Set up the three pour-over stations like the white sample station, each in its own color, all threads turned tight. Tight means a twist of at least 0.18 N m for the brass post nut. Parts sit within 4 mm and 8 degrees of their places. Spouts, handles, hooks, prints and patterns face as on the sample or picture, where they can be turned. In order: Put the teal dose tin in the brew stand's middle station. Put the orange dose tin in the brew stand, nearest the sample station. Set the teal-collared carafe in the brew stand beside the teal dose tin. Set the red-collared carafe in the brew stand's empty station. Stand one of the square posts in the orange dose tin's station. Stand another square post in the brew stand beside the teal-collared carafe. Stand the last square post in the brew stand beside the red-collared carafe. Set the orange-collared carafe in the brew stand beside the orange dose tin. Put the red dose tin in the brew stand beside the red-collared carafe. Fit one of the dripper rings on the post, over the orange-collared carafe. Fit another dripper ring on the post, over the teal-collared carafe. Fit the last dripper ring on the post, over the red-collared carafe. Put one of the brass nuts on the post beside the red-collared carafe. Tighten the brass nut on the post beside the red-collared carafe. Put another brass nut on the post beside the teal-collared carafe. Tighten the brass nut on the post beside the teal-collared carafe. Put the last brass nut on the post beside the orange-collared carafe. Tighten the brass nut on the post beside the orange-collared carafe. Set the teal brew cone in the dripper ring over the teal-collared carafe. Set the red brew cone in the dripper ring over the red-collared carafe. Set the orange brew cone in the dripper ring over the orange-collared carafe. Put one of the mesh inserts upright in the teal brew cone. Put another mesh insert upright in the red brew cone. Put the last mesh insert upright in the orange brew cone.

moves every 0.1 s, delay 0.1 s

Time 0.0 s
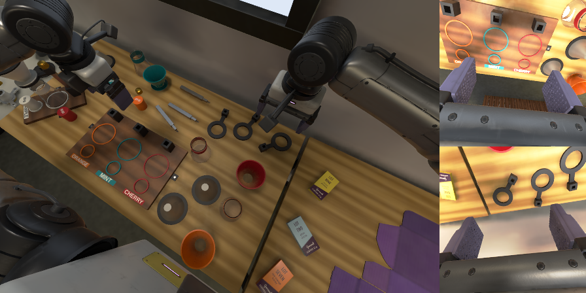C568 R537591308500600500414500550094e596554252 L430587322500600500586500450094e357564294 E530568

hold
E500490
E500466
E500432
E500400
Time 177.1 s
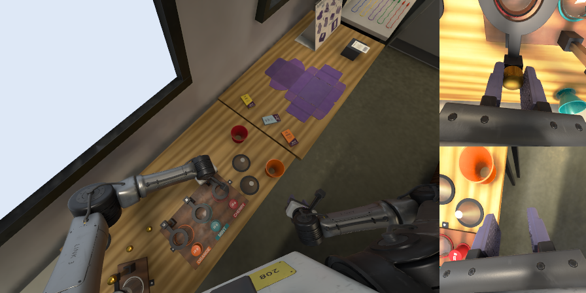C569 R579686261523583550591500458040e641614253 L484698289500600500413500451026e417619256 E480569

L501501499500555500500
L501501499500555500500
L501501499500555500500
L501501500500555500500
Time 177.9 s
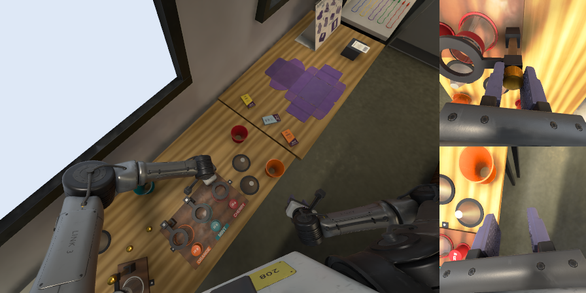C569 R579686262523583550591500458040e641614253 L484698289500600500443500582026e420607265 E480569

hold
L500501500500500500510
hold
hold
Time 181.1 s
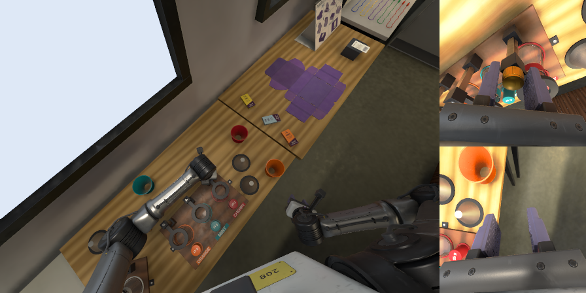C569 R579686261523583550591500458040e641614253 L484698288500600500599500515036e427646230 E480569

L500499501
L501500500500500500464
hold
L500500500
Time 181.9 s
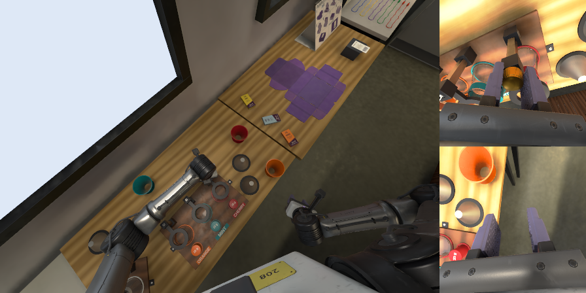C569 R579686261523583550591500458040e641614253 L484698289500600500597500525026e428647229 E480569

hold
L500500500500504500500
L500500500500523500500
L500500500500543500500
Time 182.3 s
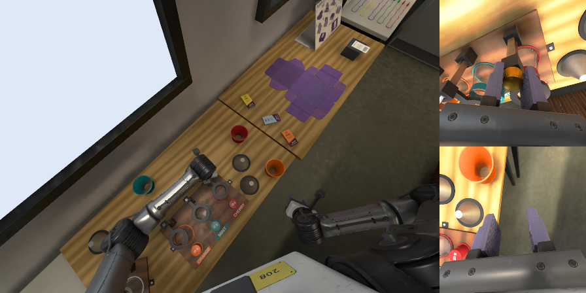C569 R579686261523583550591500458040e641614253 L484698289500600500599500511026e427645231 E480569

L500500500500552500500
L500500500500553500500
L500500500500553500500
L500500500500554500500e488482519
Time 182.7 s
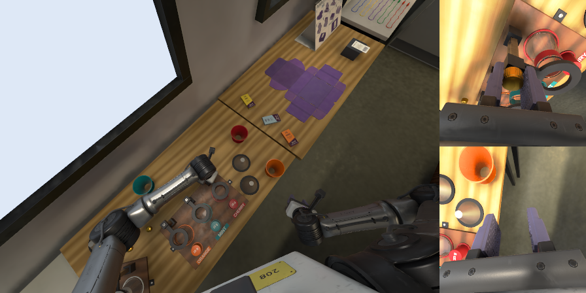C569 R579686261523583550591500458040e641614253 L484699289500600500584500446026e423641236 E480569

L500500500500554500500
L500500500500553500500
L500500500500553500500
L500500500500554500500
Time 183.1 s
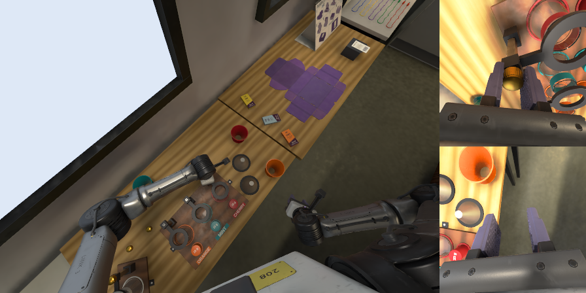C569 R579686261523583550591500458040e641614253 L484698289500600500520500402026e419633244 E480569

L500500500500554500500
L500500500500553500500e497480517
L500500500500553500500
L500500500500554500500
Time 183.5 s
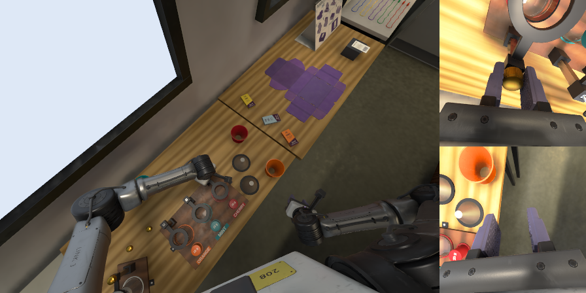C569 R579686262523583550591500458040e641614253 L484698289500600500436500423026e417623253 E480569

L500500500501554500500
L500500500500554500500
L500500500500554500500
L501500500500553500500
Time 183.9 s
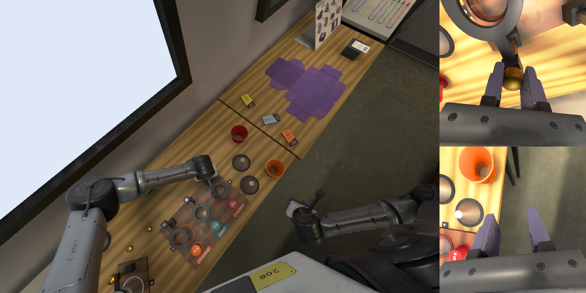C569 R579686261523583550591500458040e641614253 L484699289500600500401500483026e417618257 E480569

L501500500500554500500
L501500500500554500500
L501500500500554499500e506481514
L501500500500550499500
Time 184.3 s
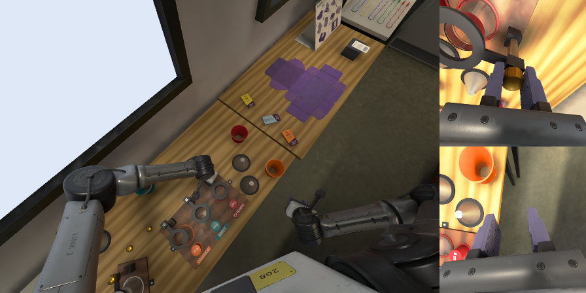C569 R579686261523583550591500458040e641614253 L484699289500600500426500567026e419609264 E480569

L501500500500531500500
L501500500500511500500
hold
hold
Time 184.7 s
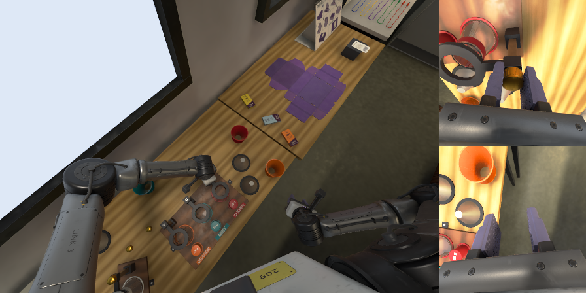C569 R579686261523583550591500458040e641614253 L484699289500600500447500585026e421606266 E480569

L501500500500500499510
hold
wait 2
L499500500500496500500
L499500500500478500500
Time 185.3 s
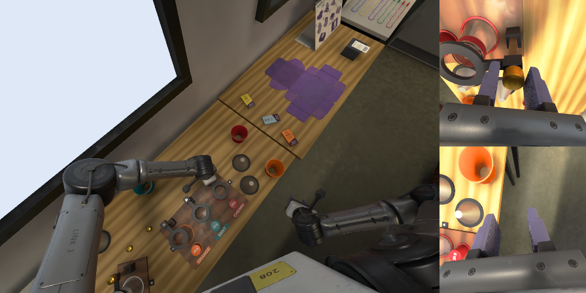C569 R579686261523583550591500458040e641614253 L484699289500600500446500584036e420606266 E480569

L500500500500458500500
L500501499500448500500
L500501500500446500500
L500500500500447500500
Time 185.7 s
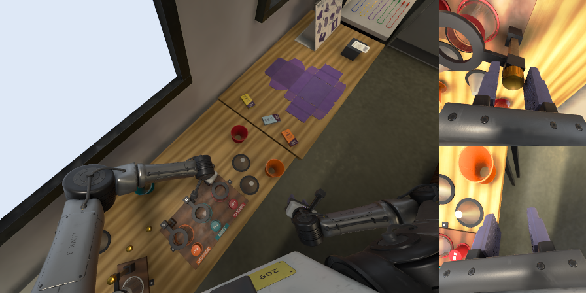C569 R579686261523583550591500458040e641614253 L484699289500600500408500538036e418613261 E480569

L500500500500447500500
L500500500500446500500
L500500500500446500500
L500501500500446500500e499515488
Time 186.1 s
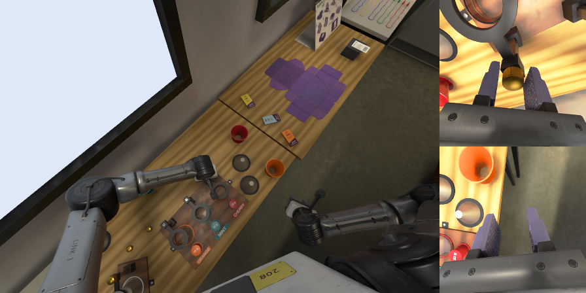C569 R579686261523583550591500458040e641614253 L484699289500600500405500470036e417619257 E480569

L500501500500446500500
L500500500500447500500
L500500500500447500500
L500500500500446500500
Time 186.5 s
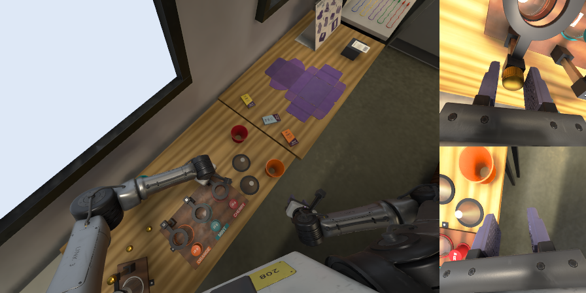C569 R579686261523583550591500458040e641614253 L484698289500600500464500407036e417627249 E480569

L500500500500446500500
L500500500500447500500
L500500500500447500500
L500500500500446500500e508515485
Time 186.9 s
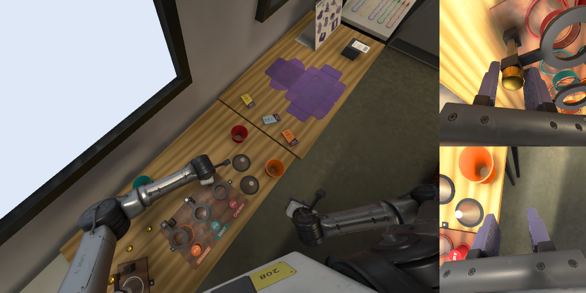C569 R579686261523583550591500458040e641614253 L484698289500600500533500406036e418633243 E480569

L500501500500446500500
L500501500500447500500
L500500499500447500500
L501500500500447500500
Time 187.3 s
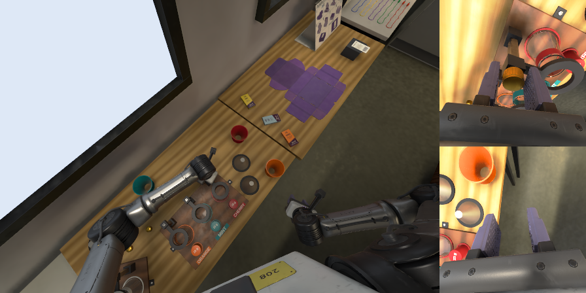C569 R579686261523583550591500458040e641614253 L484699289500600500591500458036e422641236 E480569

L501500500500450500500
L500500500500468500500
hold
hold
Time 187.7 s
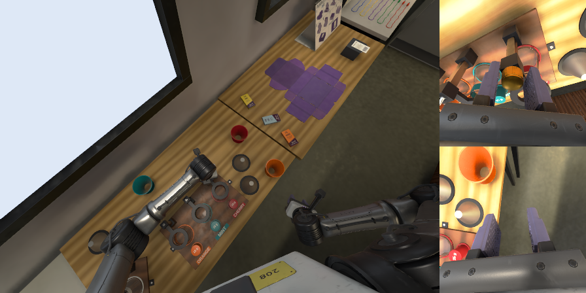C569 R579686261523583550591500458040e641614253 L484699289500600500597500525036e428647229 E480569

L500500500500500501464
hold
hold
hold
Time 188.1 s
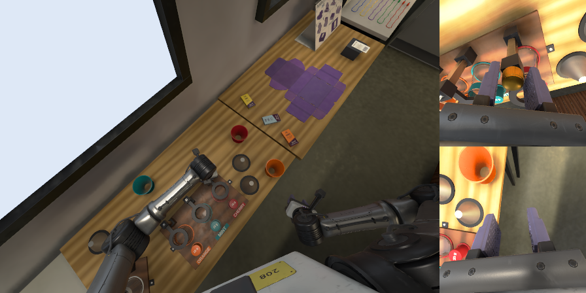C569 R579686261523583550591500458040e641614253 L484699289499600500597501525030e428647229 E480569

hold
hold
L500500500500504500500
L500500500500523500500e490492510
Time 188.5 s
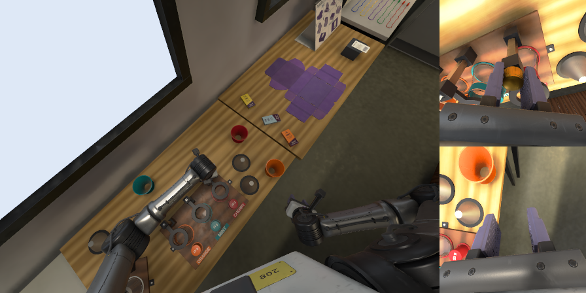C569 R579686261523583550591500458040e641614253 L484699289499600500597501525026e428647229 E480569

L500500500500543500500
L500500500500552499500
L500500500500553500500
L501500500500553500500
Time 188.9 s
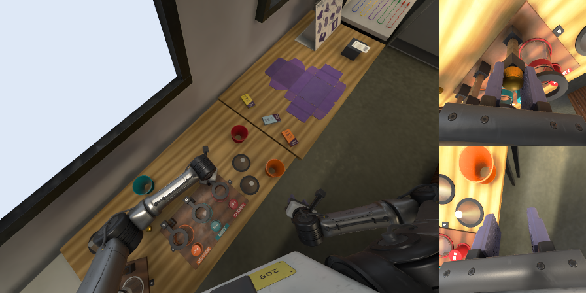C569 R579686261523583550591500458040e641614253 L484698289500600500596500473026e424642235 E480569

L501500500500553500500
L500500500500554500500e490480519
L500500500500554500500
L500500500500553500500
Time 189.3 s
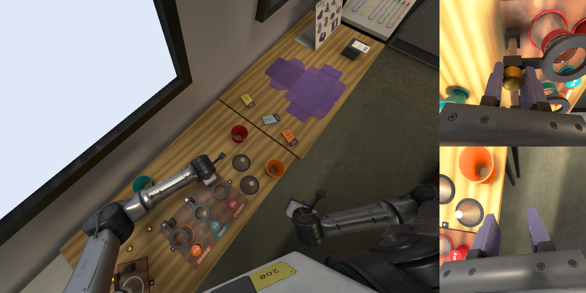C569 R579686261523583550591500458040e641614253 L484698289500600500548500412026e419634242 E480569

L500500500500553500500
L500500500500554500500
L501500500500554500500
L501500500500554500500
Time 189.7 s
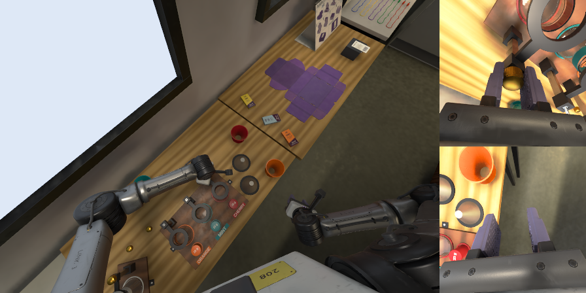C569 R579686261523583550591500458040e641614253 L484699289500600500461500408026e417625251 E480569

L501500500500554500500
L500500500501553500500e500481516
L500500500501553500500
L501500500500554500500
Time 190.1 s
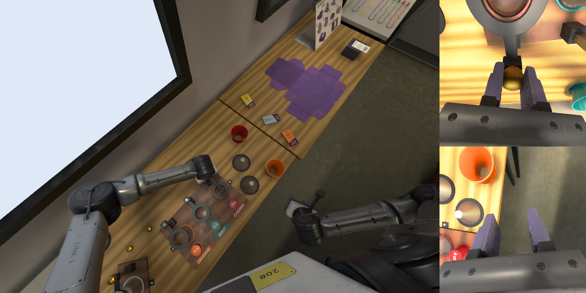C569 R579686261523583550591500458040e641614253 L484699289500600500411500455026e417619256 E480569

L501500500500554500500
L501500500500553500500
L500500499500554500500
L500501499500554499500
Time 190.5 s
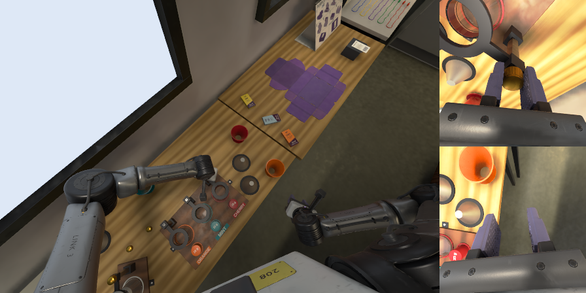C569 R579686261523583550591500458040e641614253 L484699289500600500409500541026e419610263 E480569

L501501500500550500500
L501500500500531500500
L501500500500511500500
hold
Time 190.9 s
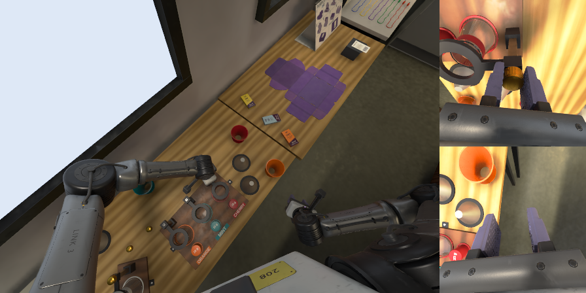C569 R579686261523583550591500458040e641614253 L484699289500600500446500584026e421606266 E480569

hold
L500500500500500500510
hold
hold
hold
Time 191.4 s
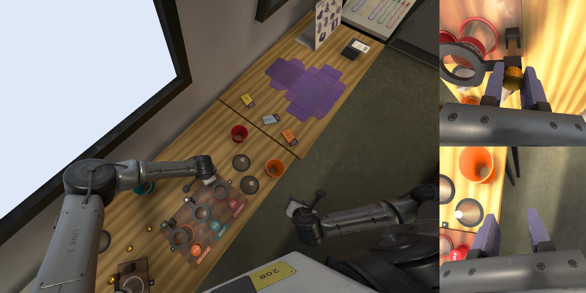C569 R579686261523583550591500458040e641614253 L484699289500600500447500585029e420606266 E480569

hold
hold
L500500500500496500500
L500500500500478500500
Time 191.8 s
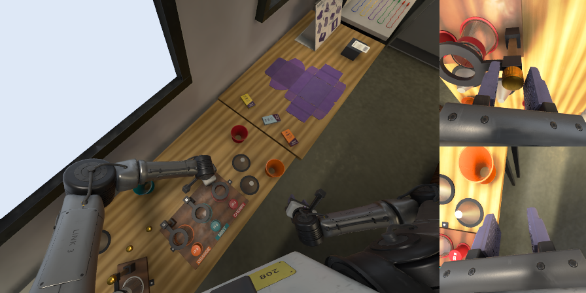C569 R579686261523583550591500458040e641614253 L484699289500600500445500584036e420607266 E480569

L500501500500458500500e496510492
L500501499500448500500
L500500500500446500500
L500500500500446500500
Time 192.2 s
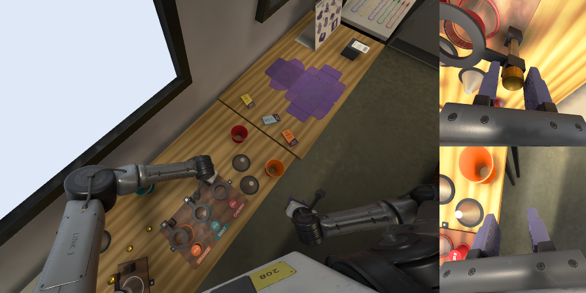C569 R579686262523583550591500458040e641614253 L484699289500600500407500538036e419611263 E480569

L500500500500447500500
L500500500500447500500
L500500500500447500500
L500500500501446500500
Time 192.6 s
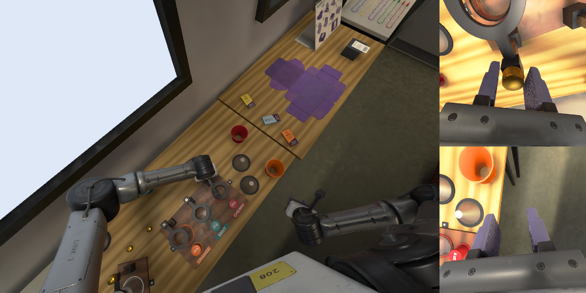C569 R579686261523583550591500458040e641614253 L484699289500600500413500452036e417620255 E480569

L500501500501446500500
L500501499500446500500e501516487
L500500500500447500500
L500499501500447500500
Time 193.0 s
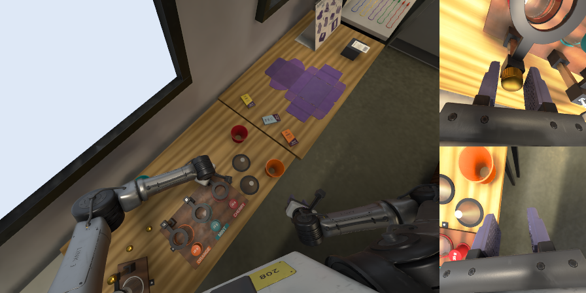C569 R579686261523583550591500458040e641614253 L484699289500600500465500406036e417626251 E480569

L500500500500446500500
L500501499500446500500
L500501500500446500500
L500500500500447500500
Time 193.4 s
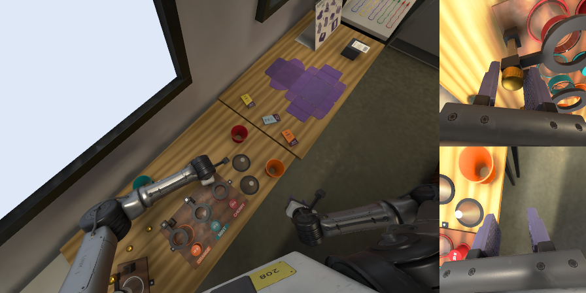C569 R579686261523583550591500458040e641614253 L484699289500600500552500414036e419635242 E480569

L500500500500447500500e509515485
L500500500500446500500
L500500500500446500500
L501500499500447500500
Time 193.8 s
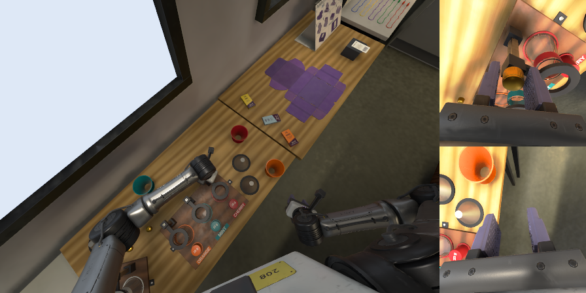C569 R579686261523583550591500458040e641614253 L484699289500600500597500478036e424642234 E480569

L501500500500451500500
L500500500500469500500
L500500500500488500500
hold
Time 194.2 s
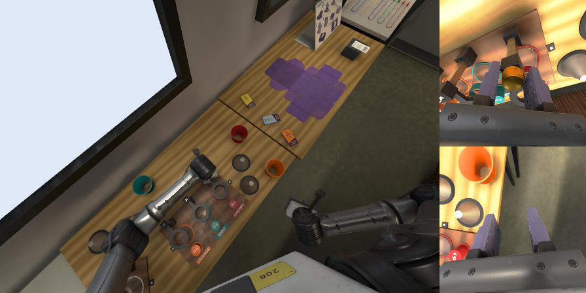C569 R579686261523583550591500458040e641614253 L484699289500600500597500525036e428647229 E480569

L500500500500501500464
hold
hold
hold
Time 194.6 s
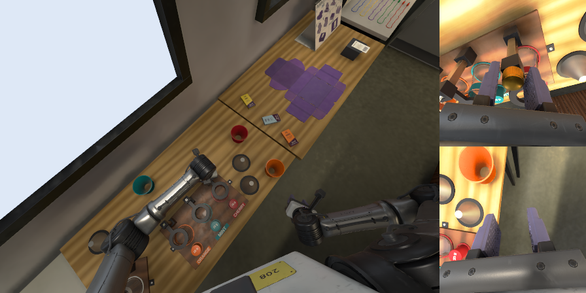C569 R579686261523583550591500458040e641614253 L484699289500600500597500525027e428647229 E480569

hold
hold
L500500500500503500500
L500500500500522500500e491492510
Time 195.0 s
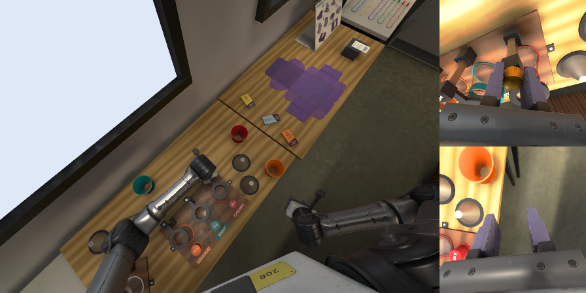C569 R579686261523583550591500458040e641614253 L484699289500600500597500523026e428647230 E480569

L500500500500542500500
L500500500500552500500
L500500500500554500500
L501500500500554500500
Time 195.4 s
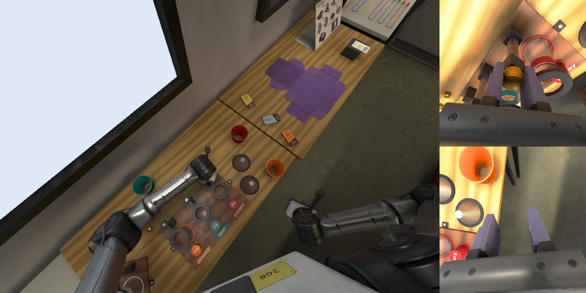C569 R579686261523583550591500458040e641614253 L484699289500600500593500464026e424642235 E480569

L501500500500553500500
L501500500500553500500e490481518
L501500500500554500500
L500500500500554500500
